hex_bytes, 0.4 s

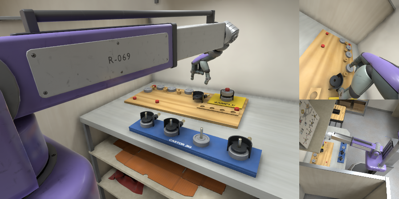R 210 245 790, 0 100 0, -53 0 85, 43, tips 15 5 121, 15 90 122, 6 36 87, -9 31 78, -18 32 70. Base. Camera 365, -3 39 92, 100 7 0

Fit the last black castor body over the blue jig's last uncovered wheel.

7EB7D496980080080089E800800800800800800800800800800800800800800800800800800
